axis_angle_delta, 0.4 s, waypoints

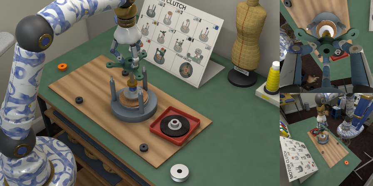R 517 -8 1024, 0 1 -100, 64 -77 0, 36, tips 0 -25 146, 22 13 146, -24 13 146. Base. Camera -227 -881 1872, 50 56 -66, 71 -70 -5

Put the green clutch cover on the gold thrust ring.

position: 0.0 0.0 -1.0; gripper: 2.1; thumb: 0.0 1.1 -0.5; index: -1.5 -0.8 -0.7; middle: 1.6 -0.8 -0.7
base: 0.0 0.0 0.0
